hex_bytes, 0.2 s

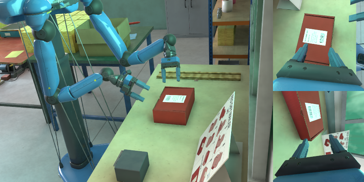R -54 770 1407, 84 47 -28, 45 -88 -15, 70. L 96 770 1529, -7 81 -58, -94 14 32, 70. Base. Camera 925, -6 47 88, 99 12 0

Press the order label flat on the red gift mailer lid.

6518927898008008004146C880364E8CC80B881401800800800
